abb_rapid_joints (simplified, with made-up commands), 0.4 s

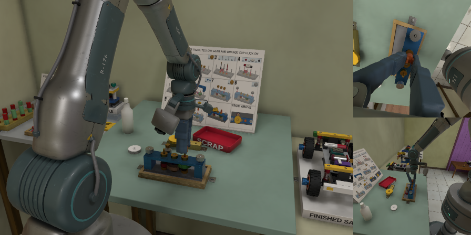R joints 31 23 118 -1 42 -99, 418 -236 109, -5 1 -100, -93 36 5, 15. Torso joints 317. Base. Camera -412 -162 579, 91 -6 -40, -7 -100 0
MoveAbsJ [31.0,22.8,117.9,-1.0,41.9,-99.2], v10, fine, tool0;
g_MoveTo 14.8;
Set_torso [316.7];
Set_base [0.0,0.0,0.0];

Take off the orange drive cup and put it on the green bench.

MoveAbsJ [31.0,14.7,125.6,-1.0,42.3,-99.2], v150, fine, tool0;
g_MoveTo 13.0;
Set_base [0.0,-0.1,0.0];
